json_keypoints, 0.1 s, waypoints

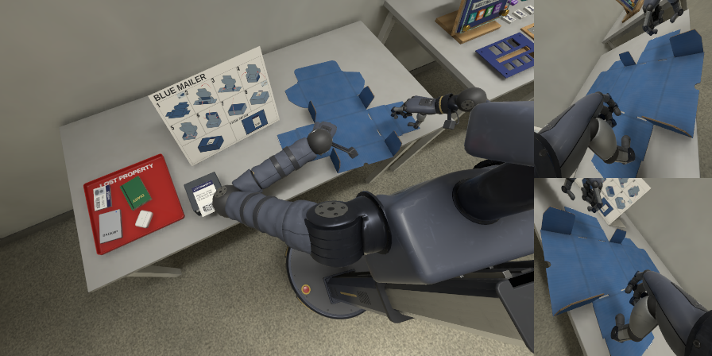R 433 -268 93, 6 6 -100, 72 69 8, 26, tips 16 18 107, 17 75 107, 6 44 75, -10 40 66, -22 39 59. L 418 51 93, 6 -5 -100, -77 63 -8, 25, tips 16 -19 106, 16 -75 107, 6 -44 74, -10 -40 66, -21 -39 60. Base. Camera 21 371 880, 37 -9 -92, -25 -97 -1
{"right": {"points": [426.2, -274.8, 212.2, 416.9, -284.0, 90.7, 450.0, -252.2, 94.5], "thumb": [15.8, 18.4, 106.5], "index": [16.5, 75.3, 107.3], "middle": [6.0, 43.5, 74.8], "ring": [-10.0, 40.2, 65.8], "little": [-21.5, 39.1, 59.3]}, "left": {"points": [410.7, 57.7, 212.1, 400.8, 65.5, 90.6, 436.0, 36.9, 94.4], "thumb": [15.9, -18.8, 106.3], "index": [16.3, -74.9, 107.4], "middle": [6.1, -43.6, 74.3], "ring": [-9.9, -40.3, 66.2], "little": [-21.0, -39.0, 59.9]}, "base": [0.0, 0.0, 0.000]}

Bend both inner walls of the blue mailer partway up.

{"right": {"points": [456.0, -322.5, 202.3, 445.3, -332.5, 81.0, 479.1, -301.2, 84.2], "thumb": [15.8, 18.4, 106.6], "index": [16.5, 75.4, 107.3], "middle": [6.0, 43.5, 74.9], "ring": [-10.0, 40.2, 65.7], "little": [-21.3, 39.1, 59.1]}, "left": {"points": [433.0, 116.5, 201.7, 426.0, 122.0, 79.9, 460.1, 91.7, 85.2], "thumb": [16.4, -17.9, 106.2], "index": [16.3, -75.6, 107.5], "middle": [6.1, -43.6, 75.0], "ring": [-10.7, -40.4, 66.2], "little": [-21.2, -39.7, 60.7]}, "base": [-0.1, 0.0, 0.000]}
